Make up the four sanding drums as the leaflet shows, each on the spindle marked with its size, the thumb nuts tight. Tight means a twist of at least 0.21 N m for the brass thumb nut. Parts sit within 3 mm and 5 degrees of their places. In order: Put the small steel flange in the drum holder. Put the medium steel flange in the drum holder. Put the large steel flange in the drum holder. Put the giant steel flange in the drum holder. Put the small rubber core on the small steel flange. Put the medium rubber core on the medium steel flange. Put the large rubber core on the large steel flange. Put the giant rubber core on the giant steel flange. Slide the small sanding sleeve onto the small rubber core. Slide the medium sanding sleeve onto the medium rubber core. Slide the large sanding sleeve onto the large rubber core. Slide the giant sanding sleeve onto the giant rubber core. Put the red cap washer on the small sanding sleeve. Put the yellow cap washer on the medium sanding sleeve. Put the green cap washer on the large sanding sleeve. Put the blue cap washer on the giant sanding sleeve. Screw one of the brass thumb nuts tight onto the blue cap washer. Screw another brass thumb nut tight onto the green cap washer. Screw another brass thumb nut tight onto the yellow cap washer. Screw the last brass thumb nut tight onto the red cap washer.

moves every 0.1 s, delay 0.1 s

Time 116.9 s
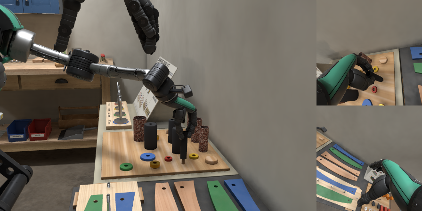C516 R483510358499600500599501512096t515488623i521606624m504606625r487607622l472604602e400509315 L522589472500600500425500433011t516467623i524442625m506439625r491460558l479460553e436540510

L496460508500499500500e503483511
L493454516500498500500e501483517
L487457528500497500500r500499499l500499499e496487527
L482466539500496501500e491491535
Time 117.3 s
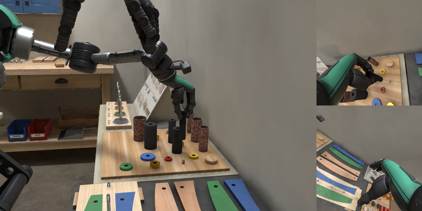C516 R483510357499600500599501512096t515488623i521606624m504606625r487607622l472604602e400508315 L520572477501600500426501432011t515467624i523442625m506439625r490459557l479459552e437534515

L479477548500496501500e484496541
L478485552500496501500r500498499e479499542
L477493554500496501500e475501542
L476496554500496501500e473501540
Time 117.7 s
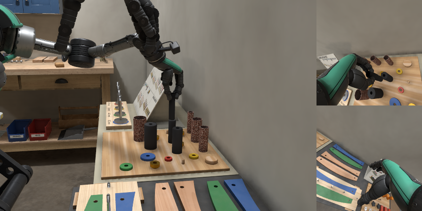C516 R483510358499600500599501512096t515488623i521606624m504606625r487607622l472604602e400508315 L512563496501600500430501428011t515467624i523442625m506439625r490458556l478459551e431532531

L476498554500496501500e471501538
L477498553500496501500e469498535
L477499553500495501500
L477498554500495500500
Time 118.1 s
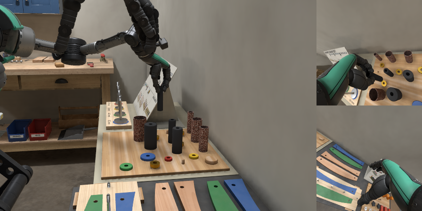C516 R483510358499600500599501512096t515488623i521606624m504606625r487607622l472604602e400509315 L503562516500600500434500425011t515467624i523442625m506439625r490457556l478459551e419532547

L477498554500495500500
L477498553500495501500
L477498553500495501500
L477498553500495501500
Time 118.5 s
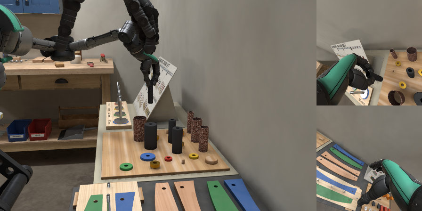C516 R483510358499600500599501512096t515488623i521606624m504606625r487607622l472604602e400508315 L494561538500600500439500421011t515467624i523442625m506439625r490457556l478459551e405530558

L477497554500495500500
L477497553500495500500e464483516
L477498553500495500500
L477498554500495500500
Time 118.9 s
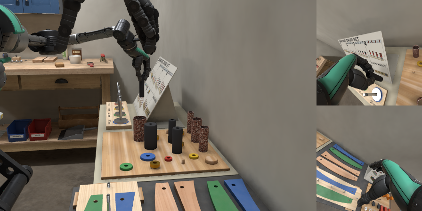C516 R483510358499600500599501512096t515488623i521606624m504606625r487607622l472604602e400508315 L483560562500600500446500416011t515467624i523442625m506439625r490457556l478459551e390525566

L477498554500495500500t499486495i499507498
L477497554500495500500
L477498553500495500500
L477498553500496500500
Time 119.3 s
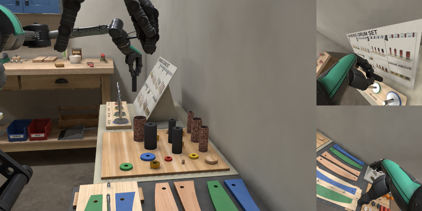C516 R483510358499600500599501512096t515488623i521606624m504606625r487607622l472604602e400509315 L475559582500600500451500413011t514467624i524442625m506439625r490457556l478459551e378519569

L477498553500496500500
L477497553500496500500t501488496i499505498m500507497
L477497553500495500500t501486496i498506498m500508497
L477497553500496500500
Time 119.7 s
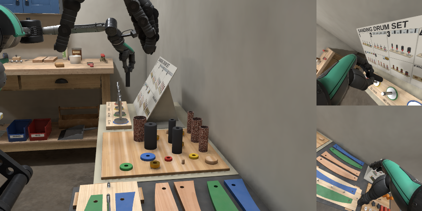C516 R483510358499600500599501512096t515488623i521606624m504606625r487607622l472604602e400509315 L466558604500600500456500410011t514467624i524442625m506439625r490457556l478459551e370515570

L477498553500496500500t501485495
L477498553500496500500
L478499552501497500500
L479500549501497500500
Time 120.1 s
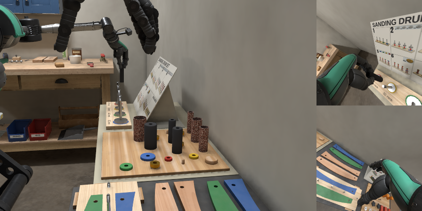C516 R483510358499600500599501512096t515488623i521606624m504606625r487607622l472604602e400509315 L455558628500600499462499408011t514466624i523442625m506438625r490457556l478459551e368513570

L483502541
L488504530
L494502516501499500500
L498500505
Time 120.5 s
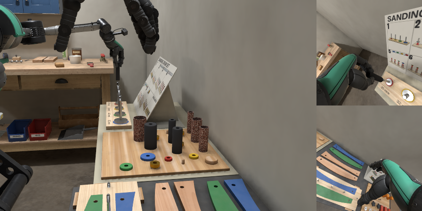C516 R483510358499600500599501512096t515488623i521606624m504606625r487607622l472604602e400509315 L449559644500600499464499407011t514466624i523442625m506438625r490457556l478459551e372516570

L500499500t502486495i499507497m500509496
hold
L500500500501500500500
L500501498503500499500
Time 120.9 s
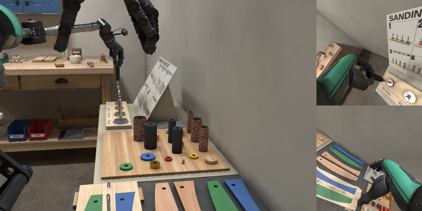C516 R483510357499600500599501512096t515488623i521606624m504606625r487607622l472604602e400509315 L449559644500600500465500406011t515467624i524442625m506439625r490457556l478459551e372516569

L500502496505500499500
L500503495
L500504497
L500504499
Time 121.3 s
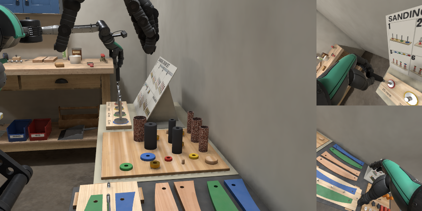C516 R483510358499600500599501512096t515488623i521606624m504606625r487607622l472604602e400509315 L449560643501600505465505407011t515467624i524442625m506439625r490457556l478459551e369514570

L500504500
L500504500
L500504500
hold
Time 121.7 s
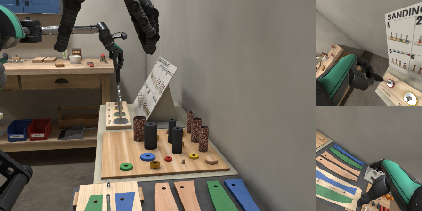C516 R483510358499600500599501512096t515488623i521606624m504606625r487607622l472604602e400509315 L449562643500600505465505407011t515467624i524442625m506439625r490457556l478459551e369514570

L500501500
hold
hold
L500506500
L500514500
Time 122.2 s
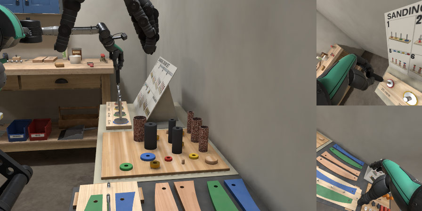C516 R483510358499600500599501512096t515488623i521606624m504606625r487607622l472604602e400509315 L449562643501600505465505407011t515467624i524442625m506439625r490457556l478459551e369514570

L500524500
L500530500
L500534499
L500535499
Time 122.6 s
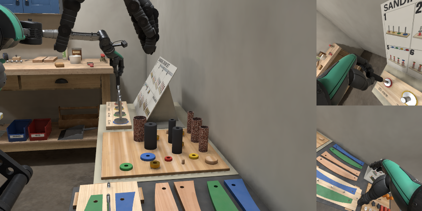C516 R483510358499600500599501512096t515488623i521606624m504606625r487607622l472604602e400509315 L449573643500600505465505407011t515467624i524442625m506439625r490457556l478459551e369516570

L500533500
L500530500
L500523500
L500515500t502489497i499505499m500507497
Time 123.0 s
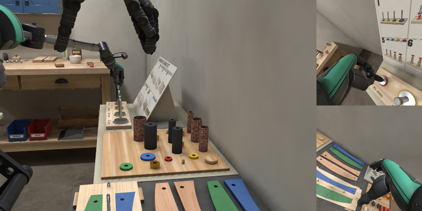C516 R483510358499600500599501512096t515488623i521606624m504606625r487607622l472604602e400509315 L449585643500600505465504407011t515467624i524442625m506439625r490457556l478459551e371519569

L500508500t501496499i500502499m500502499
Lt500501500i500499500m500499500
hold
Lt500502500i500498500m500498500
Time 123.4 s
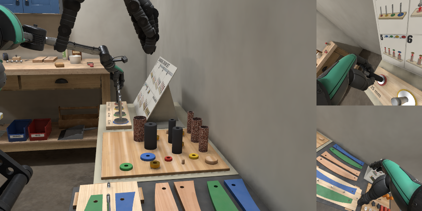C516 R483510358499600500599501512096t515488623i521606624m504606625r487607622l472604602e400509315 L448589643501600505465505407014t515468624i524441625m506438625r490457556l478459551e372521569

Lt500502500i500498500m500498500
Lt500506500i500492500m500494500r500501501l500501501
L500500500t500507500i500491500m500493500r500501502l501502503
Lt500505500m500495500r500502506l500502505
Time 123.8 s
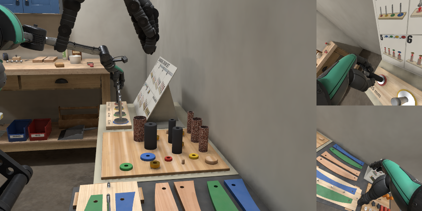C516 R483510358499600500599501512096t515488623i521606624m504606625r487607622l472604602e400509315 L449589643501600505465505407023t515472624i524436625m506433625r490458557l478459551e372521569

L500499500t500501500i500498500m500499500r500501504
L500489500t500505500i500494500m500496500r500503504
L500475498500501500500r500502503l500499503
L504463490m500496500r500501503
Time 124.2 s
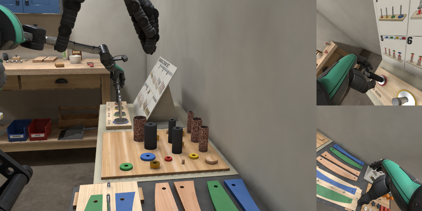C516 R483510358499600500599501512096t515488623i521606624m504606625r487607622l472604602e400509315 L449586643501600505465505407034t515477624i524429625m506428625r490460562l478461556e372520569

L510458479500502500500l501500502
L517466465500503500500r500499502l501500501
L522477455499504500500
L525489448499504500500l500500501
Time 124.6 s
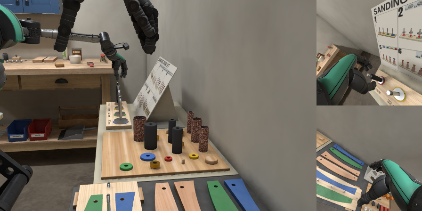C516 R483510358499600500599501512096t515488623i521606624m504606625r487607622l472604602e400509315 L453573635501600505462505408039t515480624i524426625m506426625r490461565l479460558e368515570

L526496447499504500500
L526501447499504501500r500500501l500501501
L526503447499504501500
L526504446499505500500
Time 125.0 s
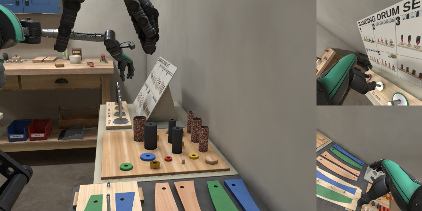C516 R483510358499600500599501512096t515488623i521606624m504606625r487607622l472604602e400509315 L463570614501600504457504410039t515480624i524426625m506426625r490460566l479460559e368515570

L526504446499505500500e516511499
L526504447499505500500e520512498
L527503447499505500500e523513497
L526505447499505501500
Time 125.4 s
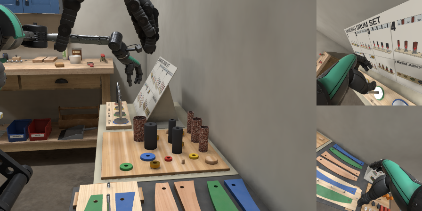C516 R483510358499600500599501512096t515488623i521606624m504606625r487607622l472604602e400508315 L475572589501600503450503413039t515480624i524426625m506426625r490460566l479461560e375519569

L527504446499505501500
L527504447499505500500
L527503447499505500500
L526503447499505500500
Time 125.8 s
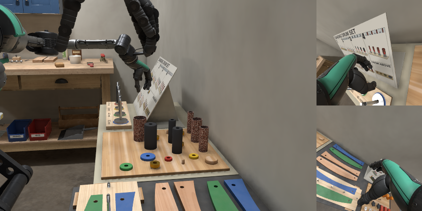C516 R483510358499600500599501512096t515488623i521606624m504606625r487607622l472604602e400509315 L485574570500600502445502416040t515480624i524426625m506426625r490460566l479461560e386526566

L527504447500504500500
L528504448500504500500e537512481
L529503448500504500500
L530503450499504500500
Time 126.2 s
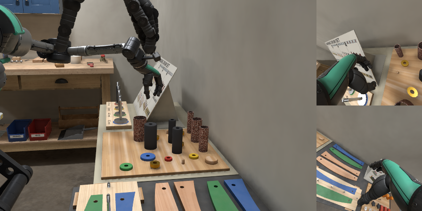C516 R483510358499600499599501512096t515488623i521606624m504606625r487607622l472604602e400509315 L497576546500600501440501420040t515480624i524426625m506426625r490460566l479461560e401533560

L531504450499504500500
L531507452500504500500
L530510455500503499500
L523517467500502499500
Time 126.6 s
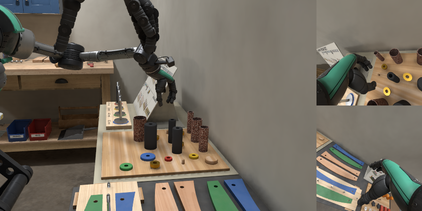C516 R483510358499600499599501512096t515488623i521606624m504606625r487607622l472604602e401509315 L510578525499600500435500424040t515480624i524426625m506426625r490460566l479461560e416537548

L514521481500502499500e511505484
L506517492
L501507498
hold
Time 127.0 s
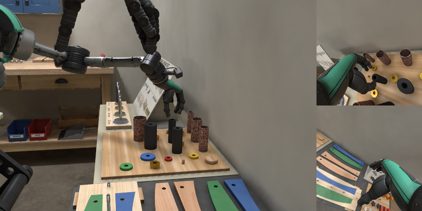C516 R483510357499600500599501512096t515488623i521606624m504606625r487607622l472604602e400508315 L515585518500600500434500425040t515480624i524426625m506426625r490460566l479461560e423539540

hold
L500506500t500499500i500501500m500501500
L499513500i499500500
L499518499t501493499i499503500m500503499r500499499l500500499
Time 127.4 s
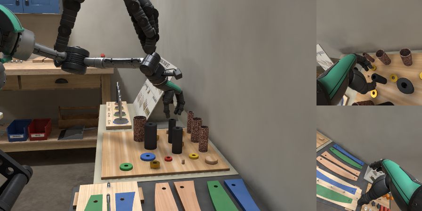C516 R483510357499600500599501512096t515488623i521606624m504606625r487607622l472604602e400508315 L515587518500600500434500425039t515480624i524426625m506426625r490460566l479461560e422540540

L500518500t500496500i500504500m500504500r500499500l501500500
L500514500m500504500
L500509500t500498501i500504501m500504501
L500505499i500504500m500504500
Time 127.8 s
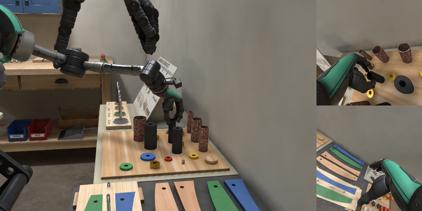C516 R483510358499600500599501512096t515488623i521606624m504606625r487607622l472604602e400508315 L515593518500600500434500425031t515476624i524430625m506430625r490459566l479461560e422543539

L500503500t500497500i500505500m500505500
Lt500496500i500506500m500505500
L500501500t500496500m500505500
Lt500501500i500505500m500499500
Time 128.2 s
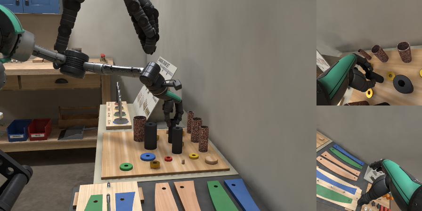C516 R483510357499600500599501512096t515488623i521606624m504606625r487607622l472604602e400508315 L515595517500600500434500425023t515473624i524436626m506435626r490459566l479461560e422543538

Li500506500m500499500
Lt500494499i500503499m500503499
Lt501486497i499504498m500507498r500500497l500500498
Lt501488498i499502499m500505499l500500497
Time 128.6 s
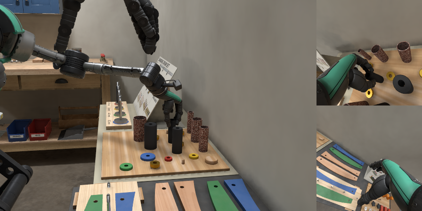C516 R483510358499600500599501512096t515488623i521606624m504606625r487607622l472604602e400508315 L515595517500600500434500425022t515474625i524439626m506436625r490459566l479461560e422543538

L499498500i499503499
L499496500t501489497i499505498m500506498r500500497l501500497
L500493501t501488497i499507498m500507497
L500491500r500500497l501499498
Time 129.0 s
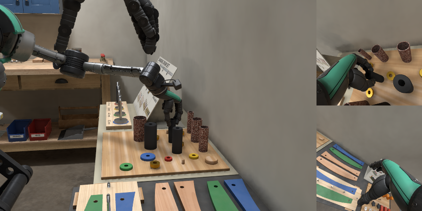C516 R483510358499600500599501512096t515488623i521606624m504606625r487607622l472604602e400508315 L514594517500600500434500425021t515472624i524437626m506436626r490459563l479461557e422543539

L500487500i499506498r499500497l500500498
L499484500l500500498
L499477501r500499497l500500498
L496473505
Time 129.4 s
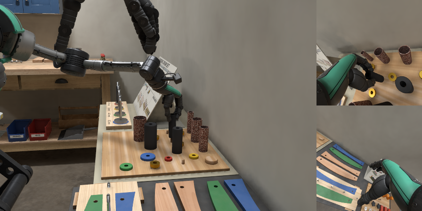C516 R483510358499600500599501512096t515488623i521606624m504606625r487607622l472604602e400508315 L514589518500600500434500425020t515472624i524438625m507436625r490460559l479461553e422542539

L487474519e489488519
L476481534r499499498l500499499e477489530
L470486545500499501500t501486496m499507497e468490535
L468489547t502485496i499507498m499508497r499499499e464490533
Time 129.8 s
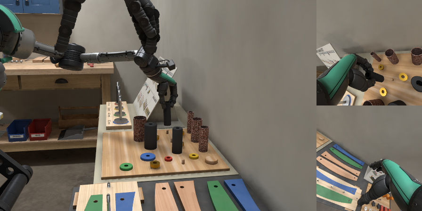C516 R483511357499600500599501512096t515488623i521606624m504606625r487607622l472604602e400508315 L508579527501600501434501425020t515472624i524438625m506436625r490458557l479460552e417538546

L469489548499500501500t502483495m500509497r500499499l500499499
L470488547t502482495i499508498
L470489548
L471489548m499509496
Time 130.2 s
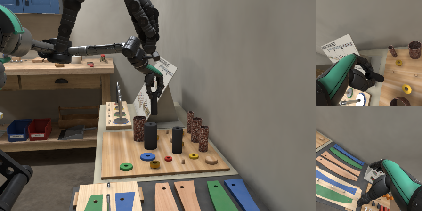C516 R483510358499600500599501512096t515488623i521606624m504606625r487607622l472604602e400508315 L496574546500600500434500425020t515472624i524438625m507436626r490457556l478459551e402533559

L471489549500499501500
L471489548
L471488549
L471488549
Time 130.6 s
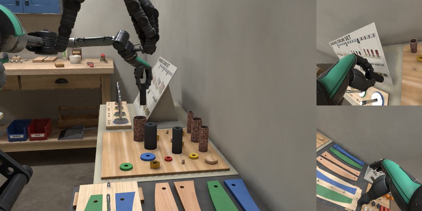C516 R483510358499600500599501512096t515488623i521606624m504606625r487607622l472604602e400508315 L484570566500600500434500424019t515472624i524438625m506436625r490457556l478459551e386526567

L472488549499499500500
L472489548
L472488549
L471488549
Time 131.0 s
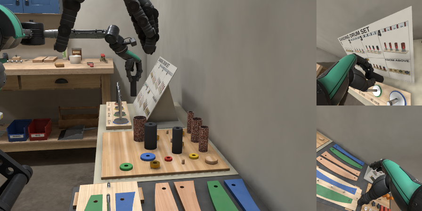C516 R483510358499600500599501512096t515488623i521606624m504606625r487607622l472604602e400508315 L473565586500600500435500424019t515472624i524438625m506436625r490457556l478459551e372517569

L471488549
L471489548
L472489547
L474490545e488493498
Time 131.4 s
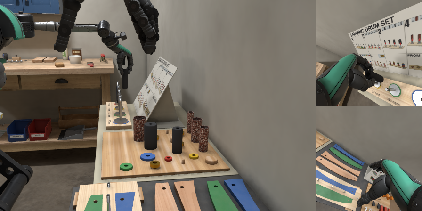C516 R483510358499600500599501512096t515488623i521606624m504606625r487607622l472604602e400508315 L461560607500600500435500424019t515472624i524438625m506436625r490457556l478459551e362509569

L479495537e493498499
L484500527
L492502515
hold
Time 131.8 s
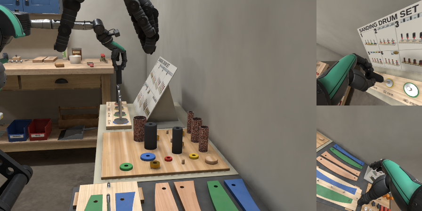C516 R483510358499600500599501512096t515488623i521606624m504606625r487607622l472604602e400509315 L454558620500600500435500424019t515472624i524438625m506436625r490457556l478459551e358507568

L500500500
hold
hold
L500501498501500500500
